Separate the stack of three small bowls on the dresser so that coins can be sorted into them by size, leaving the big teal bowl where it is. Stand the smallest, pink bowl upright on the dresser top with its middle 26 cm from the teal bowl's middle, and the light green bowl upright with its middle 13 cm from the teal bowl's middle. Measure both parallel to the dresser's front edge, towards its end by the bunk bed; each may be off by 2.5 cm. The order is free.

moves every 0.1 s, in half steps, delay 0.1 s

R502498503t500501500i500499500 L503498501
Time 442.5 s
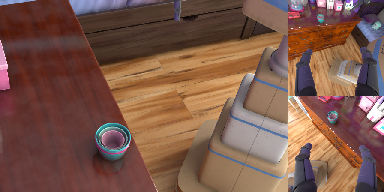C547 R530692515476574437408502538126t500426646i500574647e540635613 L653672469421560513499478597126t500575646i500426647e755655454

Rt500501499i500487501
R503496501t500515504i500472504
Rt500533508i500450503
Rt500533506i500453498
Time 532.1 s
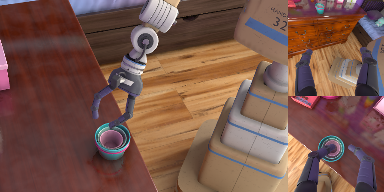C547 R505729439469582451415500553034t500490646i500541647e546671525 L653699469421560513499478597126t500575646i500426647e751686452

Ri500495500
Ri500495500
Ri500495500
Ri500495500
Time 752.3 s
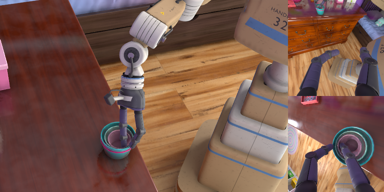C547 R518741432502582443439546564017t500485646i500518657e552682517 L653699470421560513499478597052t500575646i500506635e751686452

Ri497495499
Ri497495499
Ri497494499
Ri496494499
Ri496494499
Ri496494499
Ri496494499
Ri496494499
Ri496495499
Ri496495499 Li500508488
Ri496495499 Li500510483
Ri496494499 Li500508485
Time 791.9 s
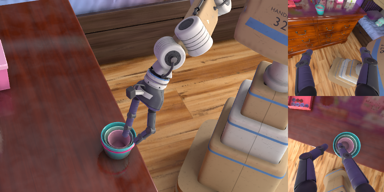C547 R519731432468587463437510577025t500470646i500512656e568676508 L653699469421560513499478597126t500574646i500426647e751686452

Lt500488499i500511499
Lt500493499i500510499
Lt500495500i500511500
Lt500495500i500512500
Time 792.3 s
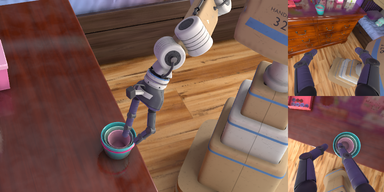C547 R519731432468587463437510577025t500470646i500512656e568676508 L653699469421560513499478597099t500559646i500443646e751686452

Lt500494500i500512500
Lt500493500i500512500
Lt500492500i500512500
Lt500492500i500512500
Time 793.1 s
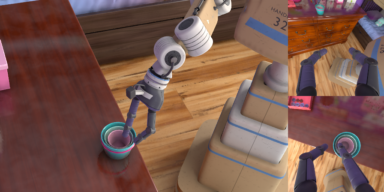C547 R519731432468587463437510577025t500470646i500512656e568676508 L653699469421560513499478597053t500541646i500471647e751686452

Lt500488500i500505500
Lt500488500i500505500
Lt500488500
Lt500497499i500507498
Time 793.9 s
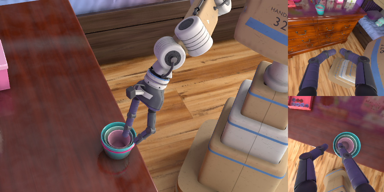C547 R519731432468587463437510577025t500470646i500512656e568676508 L653699469421560513499478597007t500517644i500493642e751686452

Lt500503502i500489504
hold
Li500493502
hold
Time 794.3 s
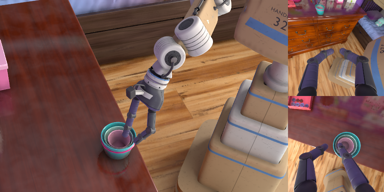C547 R519731432468587463437510577025t500470646i500512656e568676508 L653699469421560513499478597018t500518645i500484646e751686452

hold
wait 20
Rt500514501
Rt500515500
Rt500516499
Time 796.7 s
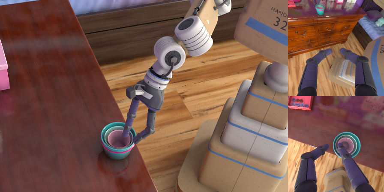C547 R519731432468587463437510577015t500481647i500512656e568676508 L653699469421560513499478597020t500519646i500482646e751686452

Rt500513498
hold
Rt500504499
hold
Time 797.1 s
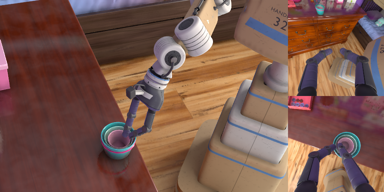C547 R519731432468587463437510577002t500493645i500512656e568676508 L653699469421560513499478597020t500519646i500482646e751686452

hold
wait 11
Lt500490500i500480500
Li500460500
Li500456500
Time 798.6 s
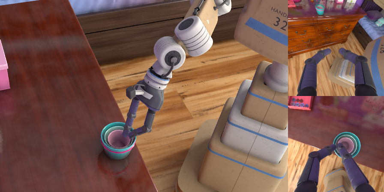C547 R519731432468587463437510577002t500493645i500512656e568676508 L653699469421560513499478597029t500511646i500465648e751686452

Li500469499
hold
hold
hold
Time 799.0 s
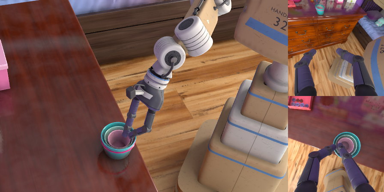C547 R519731432468587463437510577002t500493645i500512656e568676508 L653699469421560513499478597057t500509646i500435647e751686452

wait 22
Lt500483490
hold
hold
hold
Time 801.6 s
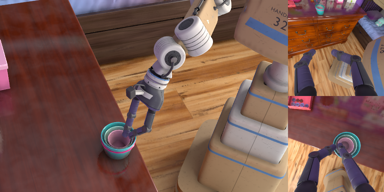C547 R519731432468587463437510577002t500493645i500512656e568676508 L653699469421560513499478597041t500493636i500435647e751686452

hold
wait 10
Lt500487486
hold
hold
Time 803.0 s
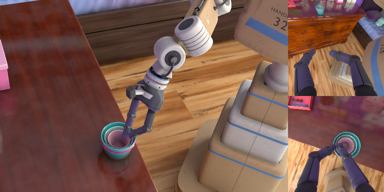C547 R519731432468587463437510577002t500493645i500512656e568676508 L653699469421560513499478597033t500484628i500435647e751686452

hold
hold
Lt500500496
Lt500501497
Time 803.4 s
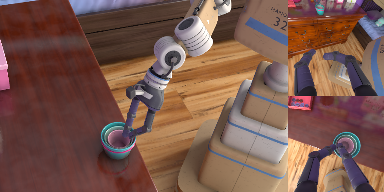C547 R519731432468587463437510577002t500493645i500512656e568676508 L653699469421560513499478597028t500479618i500435647e751686452

Lt500501497
Lt500500496
Lt500499496
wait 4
Lt500500501
hold
Lt500500502
hold
Lt500494489
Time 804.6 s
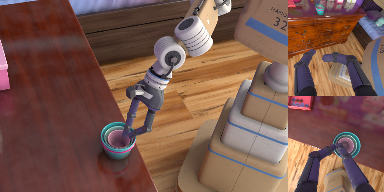C547 R519731432468587463437510577002t500493645i500512656e568676508 L653699469421560513499478597027t500478616i500435647e751686452

Lt500494490
Lt500496491
Lt500499494
Lt500500494
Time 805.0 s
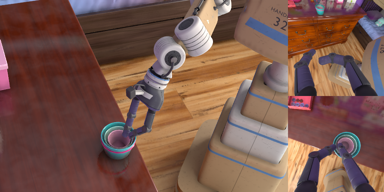C547 R519731432468587463437510577002t500493645i500512656e568676508 L653699469421560513499478597021t500473606i500435647e751686452

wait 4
Lt500500501
hold
Lt500499502
Lt500499502
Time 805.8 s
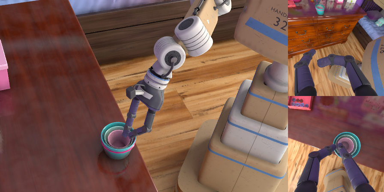C547 R519731432468587463437510577002t500493645i500512656e568676508 L653699469421560513499478597020t500471604i500435647e751686452

Lt500499502
Lt500499502
Lt500500502
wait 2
Lt500500498
Ri500513501
Ri500517501
Ri500517501
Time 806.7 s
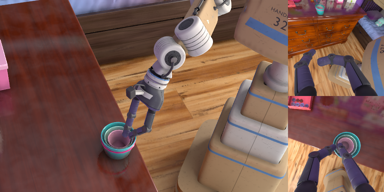C547 R519731432468587463437510577006t500493645i500515657e568676508 L653699469421560513499478597020t500471603i500435647e751686452

Ri500517500 Lt500500501
Ri500517500
Ri500517499 Lt500500502
Ri500517499
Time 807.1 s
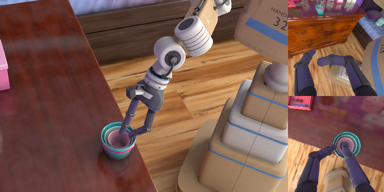C547 R519731432468587463437510577019t500493645i500529658e568676508 L653699469421560513499478597020t500471604i500435647e751686452

Ri500517498
Ri500517498
Ri500517497 Lt500500498
Ri500517497 Lt500500497
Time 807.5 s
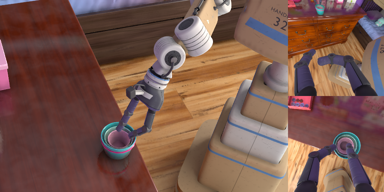C547 R519731432468587463437510577033t500493645i500542657e568676508 L653699469421560513499478597020t500471605i500435647e751686452

Ri500516496
Ri500516495
Rt500511494i500516495 Lt500500501
Rt500515490i500516494
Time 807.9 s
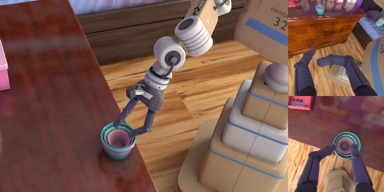C547 R519731432468587463437510577046t500493645i500555655e568676508 L653699469421560513499478597020t500471602i500435647e751686452

Rt500513492i500516494 Lt500500502
Ri500516494 Lt500500502
Ri500515493
Ri500515492
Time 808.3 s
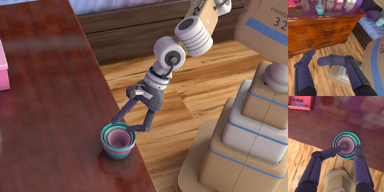C547 R519731432468587463437510577045t500508636i500570650e568676508 L653699469421560513499478597020t500471605i500435647e751686452

Ri500512493
Ri500512493 Lt500500498
hold
hold
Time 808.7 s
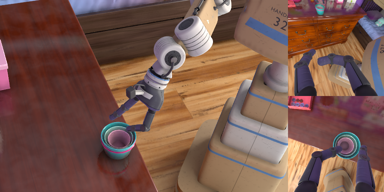C547 R519731432468587463437510577054t500508636i500579646e568676508 L653699469421560513499478597020t500471604i500435647e751686452

hold
hold
Lt500500501
Lt500500502
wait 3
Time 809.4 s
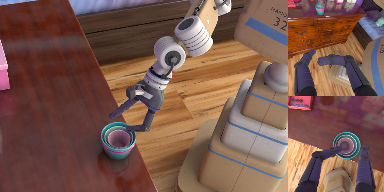C547 R519731432468587463437510577056t500508636i500580645e568676508 L653699469421560513499478597020t500471605i500435647e751686452

Lt500500498
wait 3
Lt500500501
hold
Lt500500502
Lt500500501
hold
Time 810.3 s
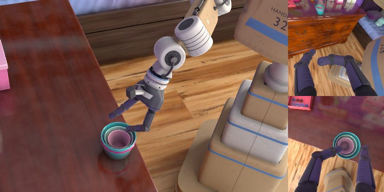C547 R519731432468587463437510577056t500508636i500580645e568676508 L653699469421560513499478597020t500471605i500435647e751686452

Rt500515501i500466511 Lt500500498
Rt500529496i500436512
Rt500529494
Ri500463500
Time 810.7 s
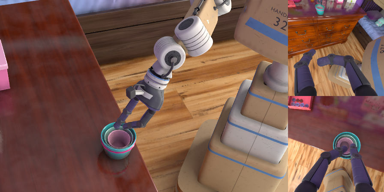C547 R519731432468587463437510577000t500526640i500539658e568676508 L653699469421560513499478597020t500471603i500435647e751686452

Rt500513492i500474499 Lt500500501
Rt500509494i500475498
Rt500505497 Lt500500502
Rt500503498i500475497 Lt500500501
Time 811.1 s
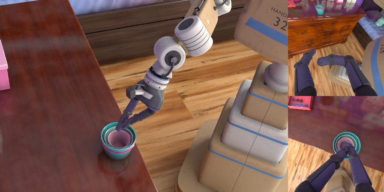C547 R519731432468587463437510577000t500528640i500538657e568676508 L653699469421560513499478597020t500471604i500435647e751686452

Rt500505496i500478498
Rt500490505i500479498
Rt500488506 Lt500500498
Rt500487506i500480499
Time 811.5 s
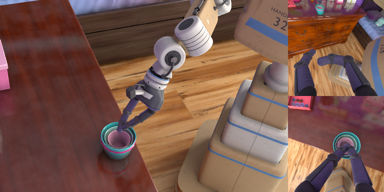C547 R519731432468587463437510577000t500520644i500529657e568676508 L653699469421560513499478597020t500471605i500435647e751686452

Rt500487505
Rt500487505i500488499
Rt500487504
Rt500487503i500493499 Lt500500501
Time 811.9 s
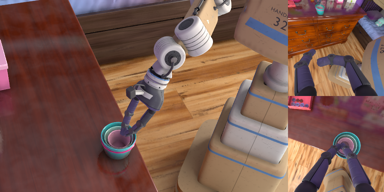C547 R519731432468587463437510577000t500504651i500518657e568676508 L653699469421560513499478597020t500471603i500435647e751686452

Rt500487503 Lt500500502
Rt500487502
Rt500487501i500499500
Rt500487500
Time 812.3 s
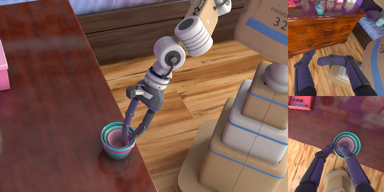C547 R519731432468587463437510577010t500488653i500514656e568676508 L653699469421560513499478597020t500471605i500435647e751686452

Rt500489499
Rt500496498 Lt500500498
Rt500501497
Rt500504497
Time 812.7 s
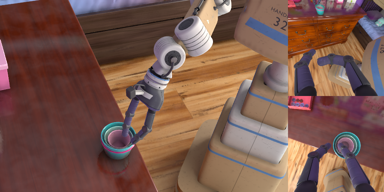C547 R519731432468587463437510577017t500480651i500513656e568676508 L653699469421560513499478597020t500471603i500435647e751686452

Rt500505497
Rt500505497
Rt500506497 Lt500500501
Rt500506497 Lt500500502
Rt500504497
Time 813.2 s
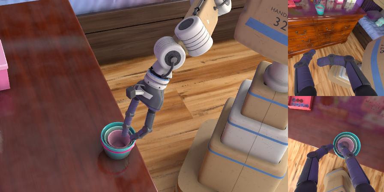C547 R519731432468587463437510577010t500487647i500513656e568676508 L653699469421560513499478597020t500471604i500435647e751686452

Rt500501499
R499500510499492498500t500500499
R492502519498478497500t500499501
R487498524497468495500t500499501 Lt500500498
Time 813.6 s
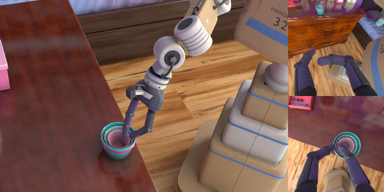C547 R519731433470587461434511574007t500490645i500513656e564674511 L653699469421560513499477597020t500471605i500435647e751686452

R484494524494464494500
R486496523493466492500
R488498523495466491500t500499500
R487500522496466493500
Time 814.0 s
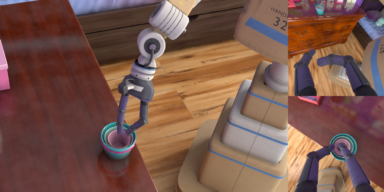C547 R515731436486587452418516554008t500489646i500513656e552672520 L653699470421560513499478597020t500471603i500435647e751686452

R486500520496466493500 Lt500500501
R490514515497474495500 Lt500500502
R500540507498486497500
R504554500
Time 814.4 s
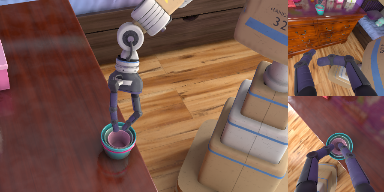C547 R512733439500586449409521535009t500488646i500513656e549676520 L653699470421560513499478597020t500471605i500435647e751686452

R504546495
R503530498
R505518501 Lt500500498
R505510504 L502498503
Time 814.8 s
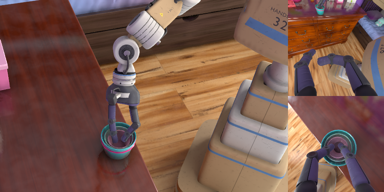C547 R513743437501586449409521534009t500488646i500513656e549681519 L653699469421560513499478597020t500471605i500435647e751686452

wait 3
Lt500500501
Lt500500502
R505496504
hold
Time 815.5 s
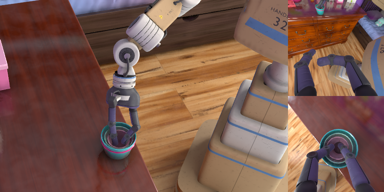C547 R513744437501586448409522534009t500488646i500513656e549681519 L653699470421560513499478597020t500471605i500435647e751686452

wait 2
Lt500500498
Lt500501498
Ri500505500
hold
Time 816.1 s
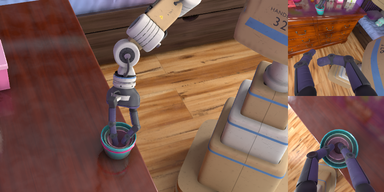C547 R513744437501586448409521534010t500488646i500514656e549681519 L653699470421560513499478597020t500472603i500435647e751686452

Ri500505500
Ri500505500 Lt500499501
Rt500500501 Lt500499502
Ri500505500
hold
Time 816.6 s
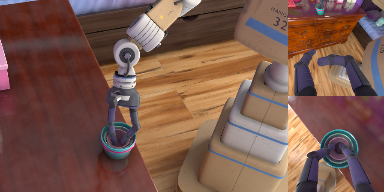C547 R513744437501586448409521534010t500490646i500516655e549681519 L653699470421560513499478597020t500471605i500435647e751686452

Rt500498500i500505500 Lt500501498
Rt500496500 Lt500501497
hold
hold
